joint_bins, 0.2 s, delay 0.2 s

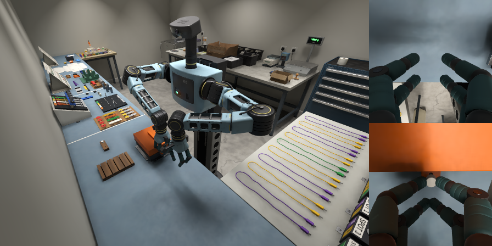R joints 102 -7 -117 94 -79 62 95, 339 96 86, 0 0 -100, -100 0 0, 10, tips 19 -12 130, 19 14 130, -19 4 131, -19 -7 131. L joints 110 79 -114 133 -90 84 -37, 355 279 168, 0 0 -100, 0 -100 0, 30, tips 19 23 132, 19 -23 131, -19 -23 131, -19 23 132. Torso joints 716. Base. Camera 667 739 768, -49 -65 -57, -79 62 -3

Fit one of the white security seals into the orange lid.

127 128 127 127 127 127 128 0 128 128 128 128 128 128 128 128 128 128 128 128 128 128 128 128 128 128 128 69 128 128 128 128 128 128 128 128 128 128 128 128 128 128 128 128
